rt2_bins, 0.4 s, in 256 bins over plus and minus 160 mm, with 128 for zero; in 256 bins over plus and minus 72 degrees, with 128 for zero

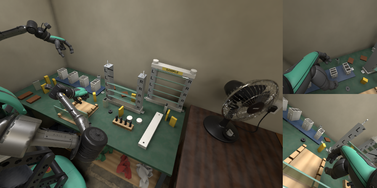R 417 14 124, 19 5 -98, 94 28 20, 18, tips 15 30 124, 24 63 125, 6 63 126, -10 40 66, -22 40 60. L 517 300 319, 15 -42 -90, -94 -34 0, 65, tips 15 -6 124, 24 -86 125, 6 -87 125, -10 -41 66, -22 -39 59. Base. Camera 121 -642 721, 65 45 -62, 63 -77 10

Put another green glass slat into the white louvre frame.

0 93 153 115 123 144 128 208 128 128 128 128 128 128 128 128 128 128 128 128 128 128 128 128 128 128 128 128 128 81 128 128 128 128 128 128 128 128 128 128 128 128 128 128 128 128 128 128
